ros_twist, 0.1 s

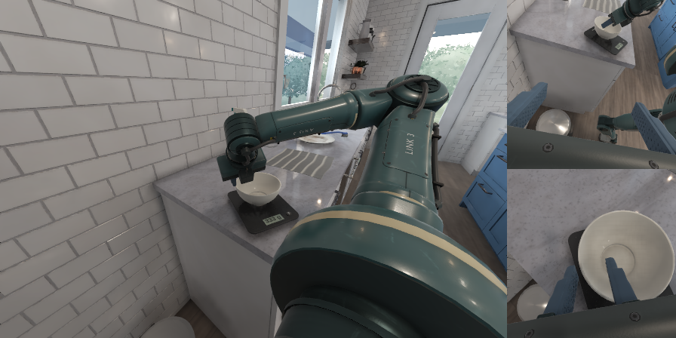R 368 -404 1037, 40 -44 -80, -58 -80 15, 37. L 420 92 1195, -3 -83 -55, -100 0 6, 110. Camera 84 -74 1285, 53 -73 -44, -81 -59 0

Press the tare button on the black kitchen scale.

right_twist: {linear: {x: -0.150, y: -0.073, z: -0.019}, angular: {x: 0.51, y: 0.49, z: 0.01}}
right_gripper: {position: 0.000}
left_twist: {linear: {x: 0.000, y: 0.000, z: 0.000}, angular: {x: 0.00, y: 0.00, z: 0.00}}
left_gripper: {position: 0.110}
